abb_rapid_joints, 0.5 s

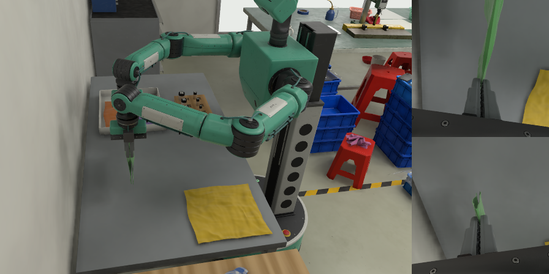R joints 96 -8 -87 51 -88 95 -28, 678 126 191, 1 -1 -100, -100 6 -1, 2. L joints 95 45 -87 78 -87 96 120, 690 331 191, 1 -1 -100, -100 6 -1, 2. Torso joints 566. Base. Camera 725 1312 938, -24 -79 -57, -97 24 6
T_ROB_R: MoveAbsJ [95.8,-7.7,-87.2,50.6,-87.8,95.2,-28.1], vmax, fine, tool0;
T_ROB_R: g_MoveTo 2.3;
T_ROB_L: MoveAbsJ [95.3,45.1,-87.1,78.2,-87.4,96.2,120.3], vmax, fine, tool0;
T_ROB_L: g_MoveTo 2.4;
Set_torso [566.2];
Set_base [0.0,0.0,0.0];

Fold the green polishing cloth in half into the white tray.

T_ROB_R: MoveAbsJ [95.8,-8.2,-87.2,50.1,-87.8,95.3,-28.2], vmax, fine, tool0;
T_ROB_R: g_MoveTo 0.0;
T_ROB_L: MoveAbsJ [95.2,45.3,-87.1,78.1,-87.4,96.1,120.0], vmax, fine, tool0;
T_ROB_L: g_MoveTo 0.0;
Set_base [-4.8,-107.7,0.0];
